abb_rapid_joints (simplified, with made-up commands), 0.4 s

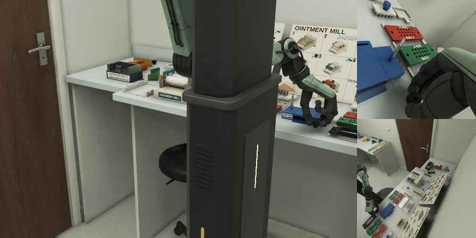R joints 109 10 83 -25 -65 44, -158 -507 38, 0 0 -100, -85 -53 0, 16, tips 19 38 149, 31 74 150, 9 73 149, -14 50 70. Torso joints 826. Base. Camera -538 823 533, 53 -77 -35, -82 -57 -1
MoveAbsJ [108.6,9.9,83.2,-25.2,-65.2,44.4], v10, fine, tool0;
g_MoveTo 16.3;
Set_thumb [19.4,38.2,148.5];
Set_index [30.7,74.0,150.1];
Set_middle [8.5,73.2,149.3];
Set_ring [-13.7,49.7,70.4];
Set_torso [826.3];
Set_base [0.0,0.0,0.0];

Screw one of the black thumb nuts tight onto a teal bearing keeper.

MoveAbsJ [107.2,4.2,102.1,-20.5,-67.2,33.3], v300, fine, tool0;
g_MoveTo 1.4;
Set_thumb [19.8,50.7,145.0];
Set_index [29.7,67.5,148.1];
Set_middle [8.0,69.3,147.7];
Set_ring [-13.7,51.2,67.4];
Set_base [-0.2,0.0,0.0];
